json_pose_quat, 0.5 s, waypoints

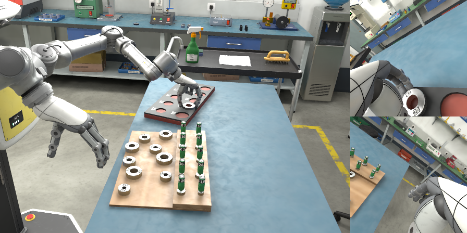R 495 -354 262, 0 0 -100, 100 0 0, 104, tips 9 -10 133, 25 112 135, 7 113 135, -11 113 131. L 671 430 47, 3 1 -100, -91 -41 -3, 54, tips 13 -14 134, 26 -85 136, 7 -84 135, -11 -46 60. Base. Camera 795 -953 694, -12 88 -46, 99 15 3
{"right": {"position": [0.495, -0.354, 0.262], "rotation": [0.001, -0.707, -0.707, 0.001], "gripper": 0.104, "thumb": [0.009, -0.010, 0.133], "index": [0.025, 0.112, 0.135], "middle": [0.007, 0.113, 0.135], "ring": [-0.011, 0.113, 0.131]}, "left": {"position": [0.671, 0.430, 0.047], "rotation": [0.013, -0.839, 0.544, -0.009], "gripper": 0.054, "thumb": [0.013, -0.014, 0.134], "index": [0.026, -0.085, 0.136], "middle": [0.007, -0.084, 0.135], "ring": [-0.011, -0.046, 0.060]}, "base": [0.000, 0.000, 0.000]}

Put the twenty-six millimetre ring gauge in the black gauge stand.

{"right": {"position": [0.495, -0.354, 0.261]}, "left": {"position": [0.659, 0.379, 0.094], "rotation": [0.014, -0.839, 0.544, -0.010], "gripper": 0.073, "thumb": [0.011, -0.006, 0.134], "index": [0.026, -0.095, 0.136], "middle": [0.007, -0.096, 0.135], "ring": [-0.011, -0.045, 0.068]}, "base": [-0.001, 0.000, 0.000]}
